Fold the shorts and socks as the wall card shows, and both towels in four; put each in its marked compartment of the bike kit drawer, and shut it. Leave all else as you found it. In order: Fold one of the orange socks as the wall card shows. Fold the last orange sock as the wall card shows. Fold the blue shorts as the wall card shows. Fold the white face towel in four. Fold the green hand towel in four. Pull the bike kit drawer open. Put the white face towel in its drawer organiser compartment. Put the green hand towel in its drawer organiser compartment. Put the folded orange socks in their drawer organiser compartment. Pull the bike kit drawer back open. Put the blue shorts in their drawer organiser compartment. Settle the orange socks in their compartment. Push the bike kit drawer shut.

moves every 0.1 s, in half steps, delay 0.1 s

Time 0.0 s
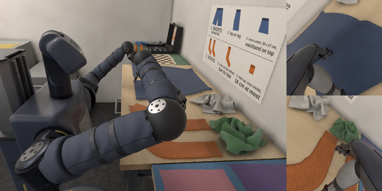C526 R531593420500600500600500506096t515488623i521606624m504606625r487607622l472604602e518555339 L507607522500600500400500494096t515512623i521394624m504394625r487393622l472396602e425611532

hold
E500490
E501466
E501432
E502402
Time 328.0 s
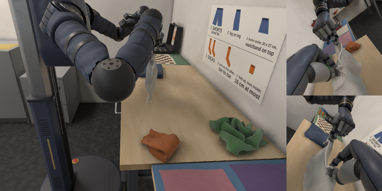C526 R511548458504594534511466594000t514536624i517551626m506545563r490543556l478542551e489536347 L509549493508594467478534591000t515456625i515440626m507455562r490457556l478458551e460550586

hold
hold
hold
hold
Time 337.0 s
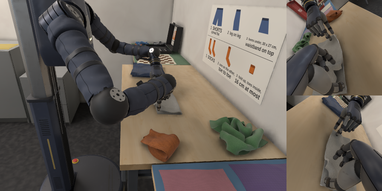C526 R525608454501598521504479598030t515516624i515578625m506544574r490540566l479539560e485556354 L522609499503598479484521596030t515484624i515422625m506457574r490460566l479461560e455568577

R500500500
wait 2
R503486488502500499500 L504484499502492500500t500502500i500498500
R508470477506500499500 L509466498506484501500
R512458468512498501500 L513452497508476502500i500499500
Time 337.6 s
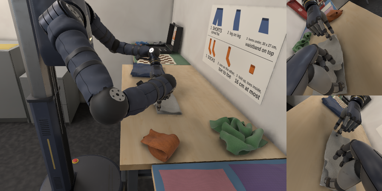C526 R525607453501598522504478598030t515516624i515578625m506544574r490540566l479539560e484556353 L523608499503598480482520596030t515484624i515422625m506457574r490460566l479461560e455567577

R513456462516496500500 L518452492510470502500
R516470461515498499500 L522468487509466506500
R515488463512498501500 L525488483506466508500
R517498465512496501500 L526498478504466509500
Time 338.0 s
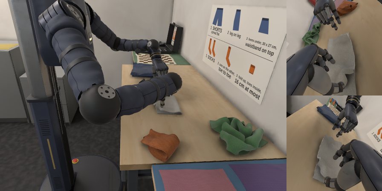C526 R528599446501595531502469595030t515516624i515578625m506544574r490540566l479539560e480552347 L526599497504599487461513591032t515486624i515421625m506457574r490460566l479461560e458565577

R518500467512496501500 L528500470504466509500
R518500469512498501500 L530500462506466510500
R518500469510498500500 L531500456506466510500
R515500471510498500500 L532500454504464509500
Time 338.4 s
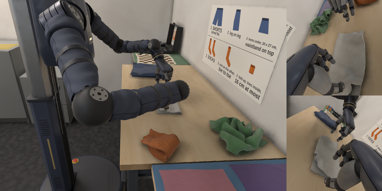C526 R532598439500592540500460592030t515516624i515578625m506544574r490540566l479539560e477553346 L532599491500600491439507579032t515486624i515421625m506457574r490460566l479461560e464567571

R516500475510498500500 L530500452504464509500
R513502479510496500500 L528500451504466509500
R513502479510496500500 L528500451504466507500
R513504481506498499500 L531506450502466509500
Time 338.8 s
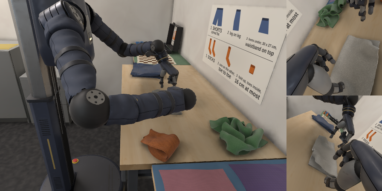C526 R536598433499588548498452588030t515516624i515578625m506544574r490540566l479539560e475555346 L540599480493600494418498557032t515486624i515421625m506457574r490460566l479461560e475570555

R512506484 L532516446500466508500
R512508486 L530528446498466508500
R509510488500500500500 L527538449498466508500
R506508491 L518544461499472506500
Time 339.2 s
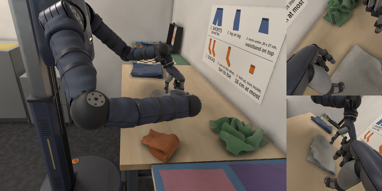C526 R538600429499587550498450587030t515516624i515578625m506544574r490540566l479539560e476556347 L545602469489599492407493537032t515486624i515421625m506457574r490460566l479461560e479572543

L508544475499478504500
R500500500 L502540490
L501534496
L500522500
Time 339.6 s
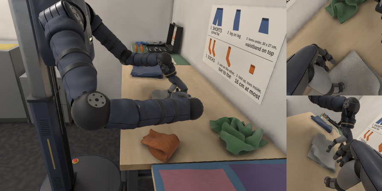C526 R539601428499587550498450587030t515516624i515578625m506544574r490540566l479539560e476556347 L548611463487598489403489522032t515486624i515421625m506457574r490460566l479461560e479575534

hold
hold
L498504501t500495500i500504500
L495504503i500505500
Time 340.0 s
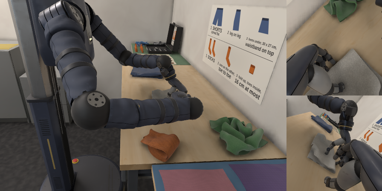C526 R539601428499587550498450587030t515516624i515578625m506544574r490540566l479539560e476556347 L548614463487599489403490522032t515486624i515422625m506457574r490460566l479461560e478576534

L493504502t500495500
R500500500 L493504502t500495500i500504500
Li500504500
L495504503t500496500
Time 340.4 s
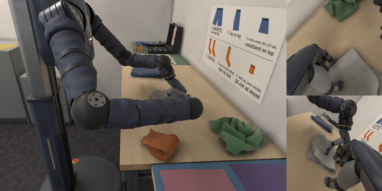C526 R539601428499587550498450587030t515516624i515578625m506544574r490540566l479539560e476556347 L547614463487599489403490522025t515481624i515425625m506457574r490460566l479461560e477576534

L495504503t500496500i500504500
L495504503t500495500i500504500
L493504502t500495500i500504500
Lt500495500i500504500
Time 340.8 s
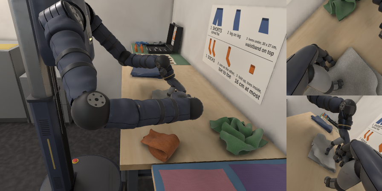C526 R539601428499587550498450587030t515516624i515578625m506544574r490540566l479539560e476556347 L546614463487599489403490522020t515478625i515429625m506457574r490460566l479461560e477577535

L495504503t500495500i500504500
L495504503t500495500i500504500
L496504501t500494500i500504500
L496504501t500494500i500505500e501500506
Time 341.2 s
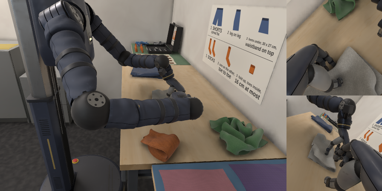C526 R539601428499587550498450587030t515516624i515578625m506544574r490540566l479539560e476556347 L546614463487599489403490522014t515474625i515433625m506457574r490460566l479461560e477577535

L496504501t500494499i500505500e500500508
L495506503t500493499i500505500
L498506501t500493499i500506500
Li500506500
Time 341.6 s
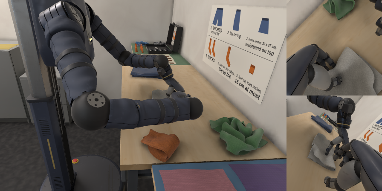C526 R539601428499587550498450587030t515516624i515578625m506544574r490540566l479539560e476557347 L545614464487598489403490522008t515470625i515437626m506457574r490460566l479461560e477577536

Lt500500499i501507500
Li501508500
Li501509499
Li501510498
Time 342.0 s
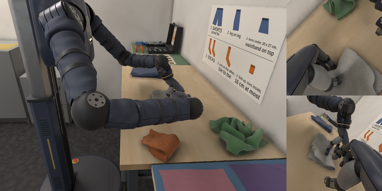C526 R539601428499587550498450587030t515516624i515578625m506544574r490540566l479539560e476556347 L545614463487598489403490522006t515471624i516444627m506457574r490460566l479461560e477577536

Lt500499500
Lt501489497i502514495m500500499r500500499l500500499
Lt502477493i504524489m500500497r500500497l500500497
Lt503469489i506530484l501500497
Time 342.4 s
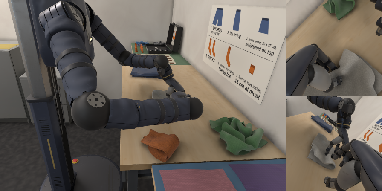C526 R539601428499587550498450587030t515516624i515578625m506544574r490540566l479539560e476556347 L545614463487598489403490522003t515471624i517449625m506457573r490460565l478461559e477577536

Lm500500497r500500497
Lm500500497r500500497l501499498
L500498502501498504500t503471488i506529484m500500497l501500498
L500488502501496511500i506530483m500500497r500500497l500500498
